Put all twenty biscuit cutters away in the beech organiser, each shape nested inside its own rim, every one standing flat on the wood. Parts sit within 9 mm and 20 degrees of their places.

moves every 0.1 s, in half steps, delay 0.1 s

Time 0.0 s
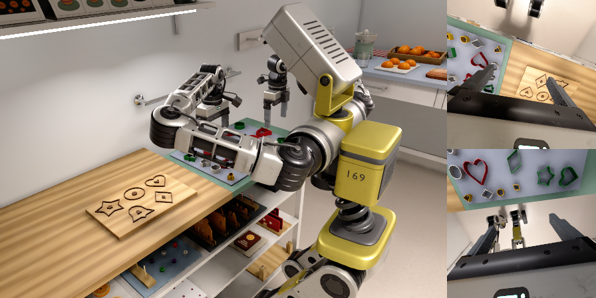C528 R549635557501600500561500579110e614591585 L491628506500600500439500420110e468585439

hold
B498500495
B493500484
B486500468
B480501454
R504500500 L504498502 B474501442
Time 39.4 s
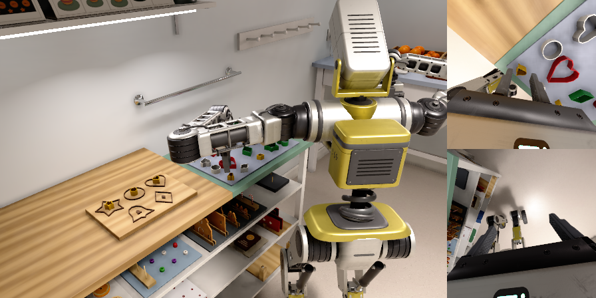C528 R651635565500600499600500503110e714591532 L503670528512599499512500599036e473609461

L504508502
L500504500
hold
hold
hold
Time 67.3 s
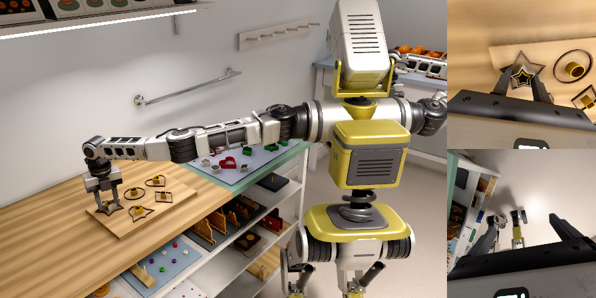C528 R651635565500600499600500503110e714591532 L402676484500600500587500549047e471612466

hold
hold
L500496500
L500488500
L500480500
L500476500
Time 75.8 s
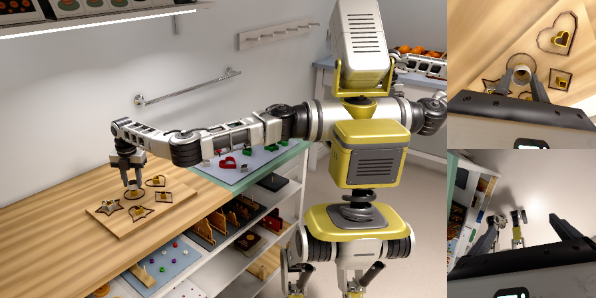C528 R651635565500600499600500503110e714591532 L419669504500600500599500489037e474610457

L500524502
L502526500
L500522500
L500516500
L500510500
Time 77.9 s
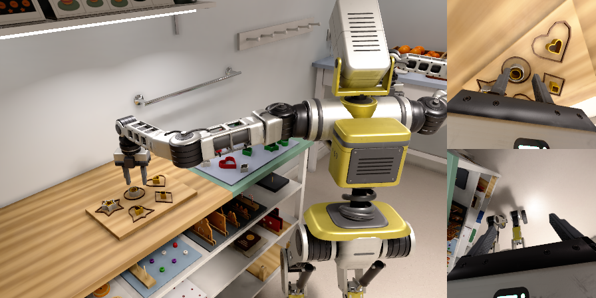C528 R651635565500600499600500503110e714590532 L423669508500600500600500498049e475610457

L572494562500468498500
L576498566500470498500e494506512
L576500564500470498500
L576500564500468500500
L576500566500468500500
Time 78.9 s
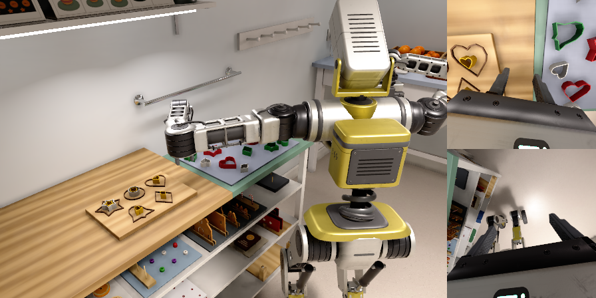C528 R651635565500600499600500503110e714591532 L463667541500600500585500553049e470609469

L559504550500468498500
L545512539500472500500
L533522527500476500500
L520524517502484500500
L508516508
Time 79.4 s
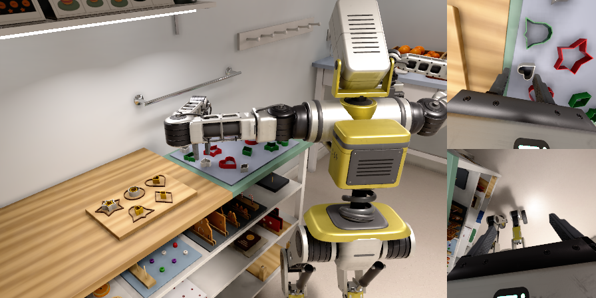C528 R651635565500600499600500503110e714591532 L477670554500600500567500574049e467608483

L502508502
hold
hold
hold
L498508500500498500500
L498516502
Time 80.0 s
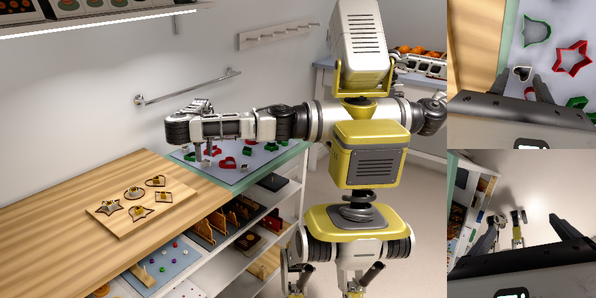C528 R651635565500600499600500503110e714591532 L478672555500600500565500576049e467608484

L500522502
L500526500
L500520500
L500512500
hold
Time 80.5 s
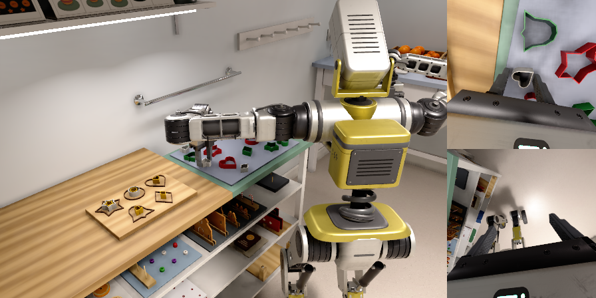C528 R651635565500600499600500503110e714591532 L478678555500600500565500576049e467608485

hold
L500500500500500500485
hold
hold
hold
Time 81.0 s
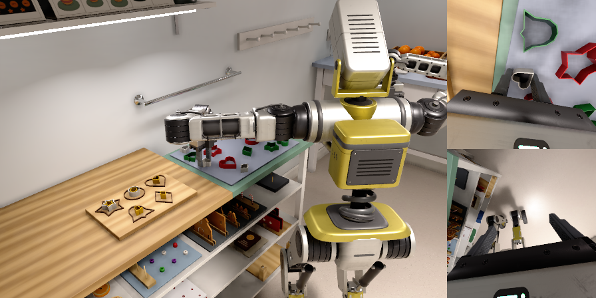C528 R651635565500600499600500503110e714591532 L478678555500600500565500576038e467608485

hold
L500500500500500500494
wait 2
L500490500
L500478500
L500466500
L500460498500502500500
L496462496500510500500
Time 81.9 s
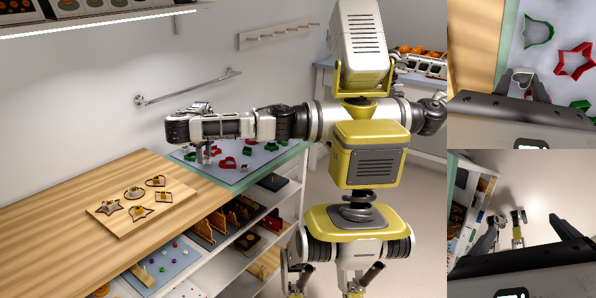C528 R651635565500600499600500503110e714591532 L478674555500600500565500576038e467608484

L492470494500520500500
L486480490500530500500
L482488486500536500500
L478494483498538500500
L478498483498538500500
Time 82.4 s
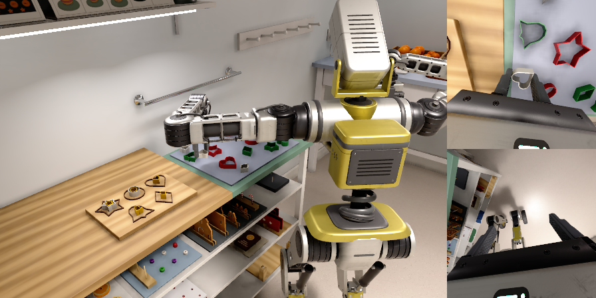C528 R651635565500600499600500503110e714591532 L475667553500600501579500561038e467607481

Re500498500 L478500483500538500500e503508480
L476500483500538500500
L476500483500538500500
L477502481500538500500
L478500483500538500500
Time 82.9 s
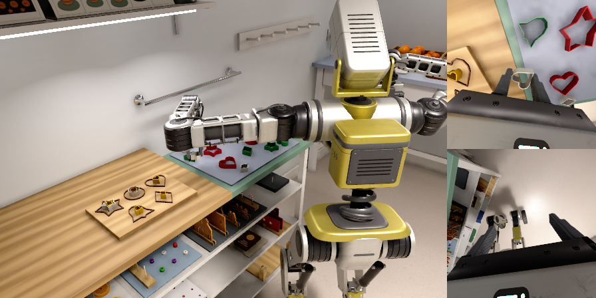C528 R651635565500600499600500503110e714591532 L469667548500600500596500529038e468608476

L476500483500538500500
L476500483500538500500
L478500483500538500500
L477500481500538500500
L477500481500538500500e506508482
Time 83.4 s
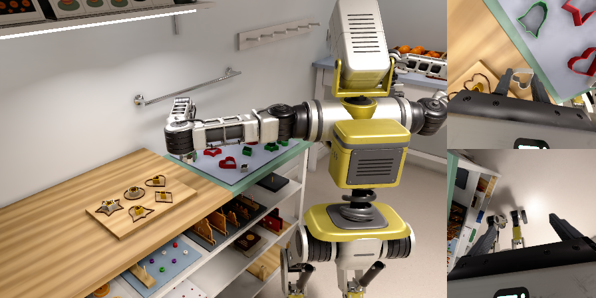C528 R651635565500600499600500503110e714591532 L463667543501600500600499493038e469608471

L478500483500538500500
L476500483500538502500
L476500483500538502500
L478500483500538500500
L477500481500538500500
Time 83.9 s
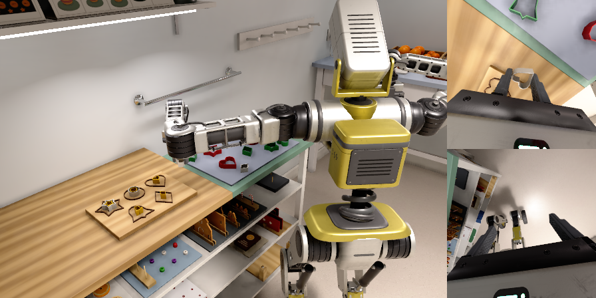C528 R651635565500600499600500503110e714591532 L456667538500600500591500458038e470609467

L477500481500538500500
L476500483500538500500e504504490
L476500483500538500500e504504490
L477500481500538500500e504502490
L477500481500538500500e504500490
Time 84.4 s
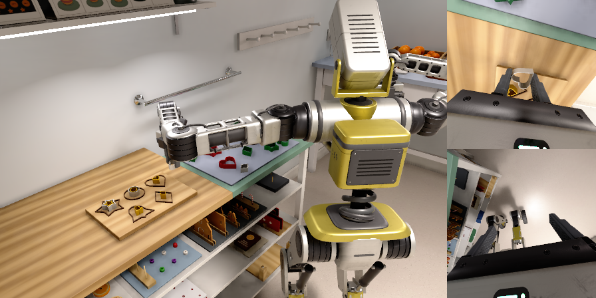C528 R651635565500600499600500503110e714591532 L450667533500600500570500429038e471610464

L478500483500538500500e502502496
L476500483500538500500e502504496
L475502481500538502500
L477502481500538502500
L478500483500538500500
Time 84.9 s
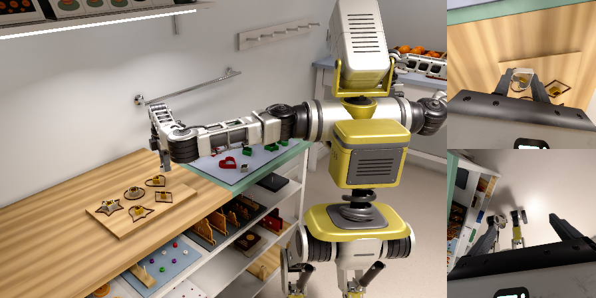C528 R651635565500600499600500503110e714591532 L444667528501600500541500409038e472610462

L478500485498538500500
L480500485498538500500
L484502486500536500500
L488506490500530500500
L492508494500524500500e502508498
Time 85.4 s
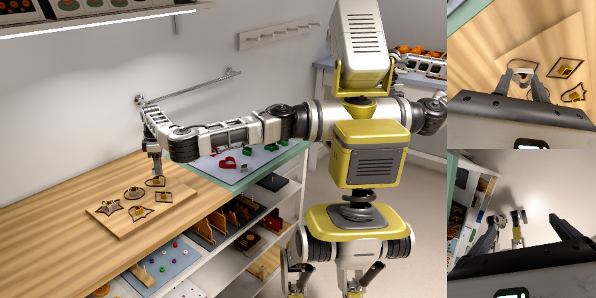C528 R651635565500600499600500503110e714591532 L438667524501600500506500400038e473609461

L496510498500514500500
L498510498
hold
L500502500
hold
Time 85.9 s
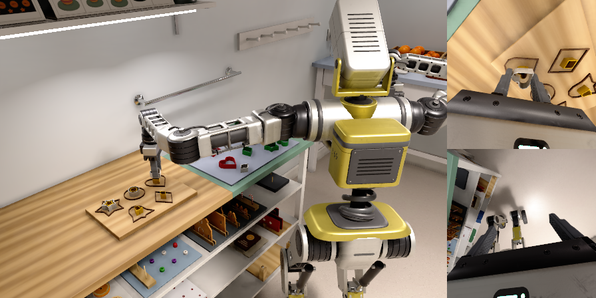C528 R651635565500600499600500503110e714591532 L437669523501600499495500400038e473610461

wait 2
L500502500
L498508500
L498516500
L500522502
L500524500
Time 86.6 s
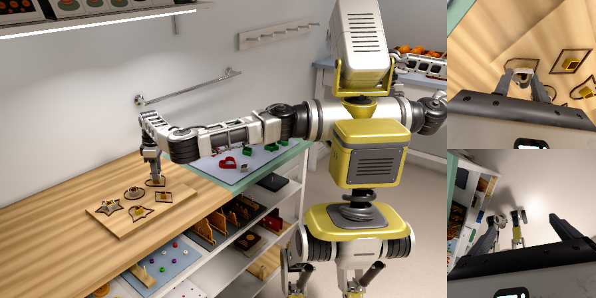C528 R651635565500600499600500503110e714591532 L437672523501600499495500400038e473610461

L500522500502498500500
L500516500
L500510500500500500500
L500506500
hold
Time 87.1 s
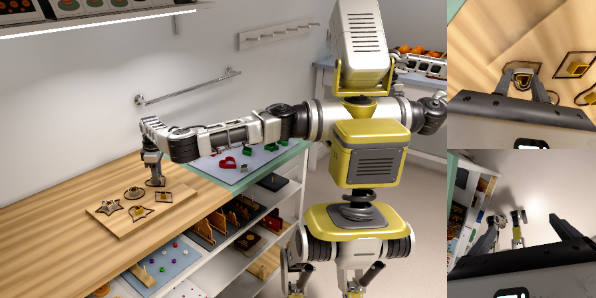C528 R651635565500600499600500503110e714591532 L437676523501600500496500400038e473610462

hold
L500500500500500500510
L500500500500500500509
L500498500
L500492500
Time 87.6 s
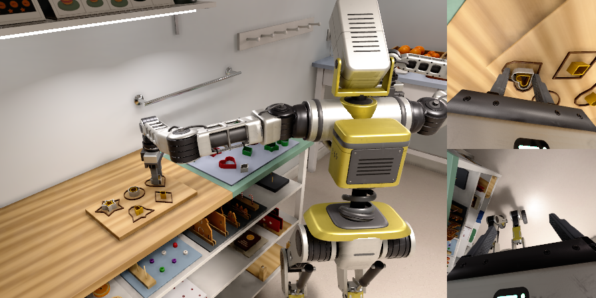C528 R651635565500600499600500503110e714591532 L437676523501600500496500400047e472610462

L500484500
L500478500
L500474502500498500500
L506474516500490500500
L511476536500482500491
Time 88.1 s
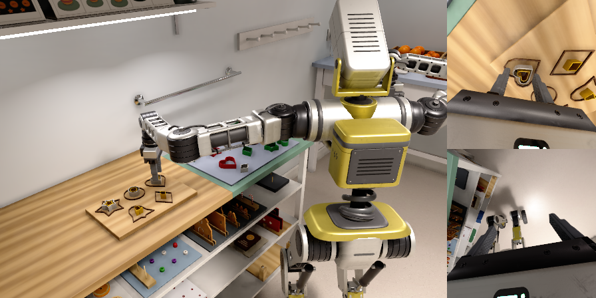C528 R651635565500600499600500503110e714591532 L437671523501600500497500400047e473609461

L518482558500474500500e485502540
L522490575500468500500e481502557
L526494587500466500500e482496565
L530496593500464500500e484492572
L530498593500464500500
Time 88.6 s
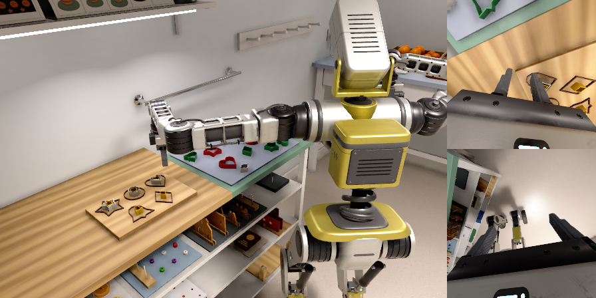C528 R651635565500600499600500503110e714591532 L443668542500600500524500403038e469609473

L531500595500466500500
L531500595500466500500
L531500595502466500500
L528500591502464500500
L528500587500464500500
